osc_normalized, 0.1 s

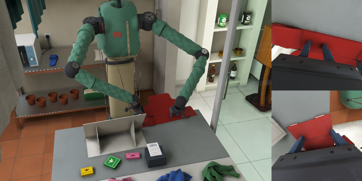R 643 52 797, -1 26 -96, -100 -4 0, 88. L 670 316 815, -42 -4 -91, 10 -100 0, 40. Base. Camera 2221 -292 2138, -82 16 -55, 20 98 -2

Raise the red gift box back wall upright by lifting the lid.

[0.000, 0.000, 0.000, 0.000, 0.000, 0.000, -0.63, 0.000, 0.000, 0.000, 0.000, 0.000, 0.000, 0.27, 0.000, 0.000, 0.000]
